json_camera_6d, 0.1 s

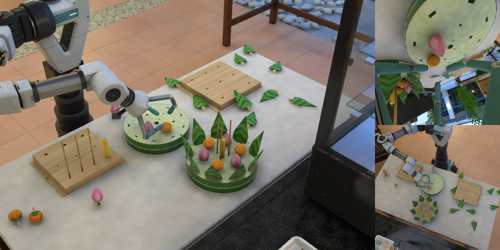R -68 -17 1580, 55 31 77, 12 -95 29, 47, tips 0 -30 168, 25 15 167, -25 15 168. Base. Camera 1056, -1 -78 -62
{"arm": {"position": [-0.068, -0.017, 1.580], "rotation": [-0.824, 0.067, 0.562, 0.121, -0.949, 0.292], "gripper": 0.047, "thumb": [0.000, -0.030, 0.168], "index": [0.025, 0.015, 0.167], "middle": [-0.025, 0.015, 0.168]}, "base": [0.000, 0.000, 0.000]}

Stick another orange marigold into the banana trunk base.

{"arm": {"position": [-0.068, -0.024, 1.575], "rotation": [-0.825, 0.067, 0.561, 0.121, -0.949, 0.291], "gripper": 0.047, "thumb": [0.000, -0.031, 0.168], "index": [0.025, 0.016, 0.167], "middle": [-0.026, 0.015, 0.168]}, "base": [0.000, 0.000, 0.000]}
